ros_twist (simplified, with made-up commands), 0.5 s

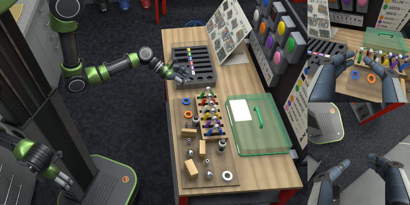R 168 -232 1022, 35 -1 -94, 94 -5 35, 40, tips 0 -29 145, 12 28 146, -12 28 146. L 460 454 1082, 69 48 -54, 56 -83 -2, 21, tips 0 20 146, 12 -18 147, -12 -18 147. Base. Camera 731 -473 2077, -28 56 -78, 92 38 -6

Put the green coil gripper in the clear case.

right_twist: {linear: {x: 0.003, y: 0.017, z: 0.003}, angular: {x: -0.02, y: 0.00, z: 0.00}}
right_gripper: {position: 0.040}
right_thumb: {thumb_x: 0.000, thumb_y: 0.000, thumb_z: 0.000}
right_index: {index_x: 0.000, index_y: 0.000, index_z: 0.000}
right_middle: {middle_x: 0.000, middle_y: 0.000, middle_z: 0.000}
left_twist: {linear: {x: 0.004, y: 0.014, z: -0.007}, angular: {x: -0.02, y: 0.00, z: 0.00}}
left_gripper: {position: 0.020}
left_thumb: {thumb_x: 0.000, thumb_y: 0.000, thumb_z: 0.000}
left_index: {index_x: 0.000, index_y: 0.000, index_z: 0.000}
left_middle: {middle_x: 0.000, middle_y: 0.000, middle_z: 0.000}
cmd_vel: {linear: {x: 0.030, y: 0.120}, angular: {z: -0.165}}
